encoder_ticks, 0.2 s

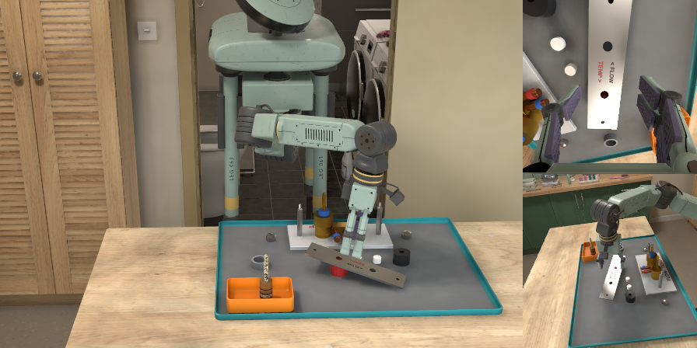R joints 19 116 -93 67 -71 103 -26, 805 142 91, 2 -15 -99, 96 -27 6, 75. Torso joints 578. Base. Camera 2307 -104 879, -92 2 -38, 3 100 0
2261,3369,990,2811,1238,3219,1755,75,578,0,0,2048

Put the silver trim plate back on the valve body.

2174,3345,944,2699,1241,3279,1773,75,578,0,0,2048
